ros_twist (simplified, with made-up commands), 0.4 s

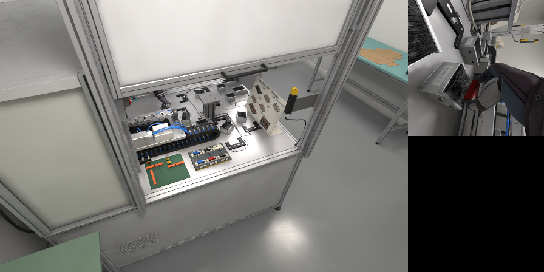R 387 -742 94, 3 -67 -74, 100 1 3, 25, tips 12 12 104, 13 63 105, 5 37 58, -8 34 52, -17 33 47. Base. Camera 1047 -2127 1252, -17 70 -69, 97 23 0

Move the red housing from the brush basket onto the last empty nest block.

twist: {linear: {x: -0.081, y: 0.058, z: 0.105}, angular: {x: 0.04, y: -0.18, z: -0.53}}
gripper: {position: 0.010}
thumb: {thumb_x: 0.000, thumb_y: 0.000, thumb_z: 0.000}
index: {index_x: 0.000, index_y: 0.000, index_z: 0.000}
middle: {middle_x: 0.000, middle_y: 0.000, middle_z: -0.006}
ring: {ring_x: 0.000, ring_y: -0.001, ring_z: -0.008}
little: {little_x: -0.002, little_y: 0.000, little_z: -0.007}
cmd_vel: {linear: {x: 0.000, y: 0.000}, angular: {z: 0.000}}
